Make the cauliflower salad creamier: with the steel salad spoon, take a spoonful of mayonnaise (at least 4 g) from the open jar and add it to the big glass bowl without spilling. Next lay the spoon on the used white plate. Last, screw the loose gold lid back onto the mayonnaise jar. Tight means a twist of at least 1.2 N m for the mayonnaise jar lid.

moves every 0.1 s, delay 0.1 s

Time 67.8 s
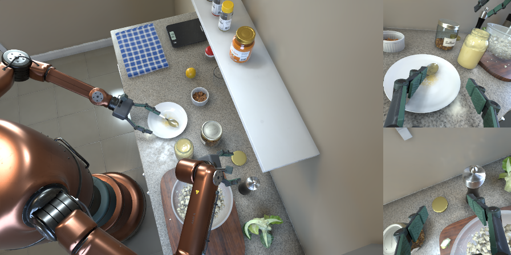C568 R545741308563575521524508403092e489694208 L460769364587542473471501404095e323714408

R514540525496499504500 L533495453501488505500
R516541523496499504500 L528494454501486502500
R515541522496499504500 L523494454501484498500
R514538520497499503500 L517495458501483496500
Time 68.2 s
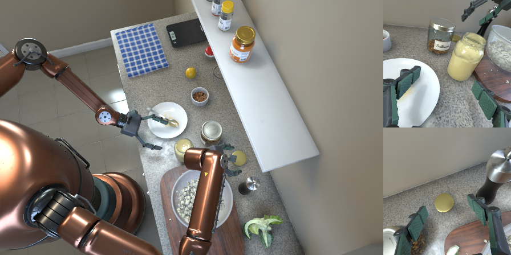C568 R550755318559578518524504403092e496696220 L472767347587547486485499401115e352692401

R511533517497499503500 L513495463501484494500
R508524513497500502500 L509495473500487495500
R505516509 L505496481500491496500
R502508505499500501500 L503498490
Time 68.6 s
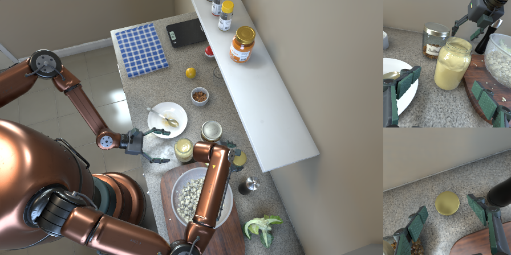C568 R554767324556582515525501403092e498706229 L477765333590542503504500400115e368693389

hold
L500499499
R500500500
hold
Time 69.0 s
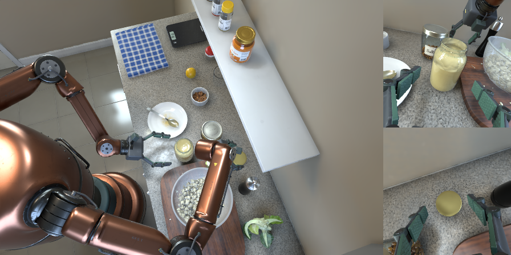C568 R555769325555582514525500403092e498708231 L478765330591541507508500400115e371695387

hold
hold
hold
R500499499
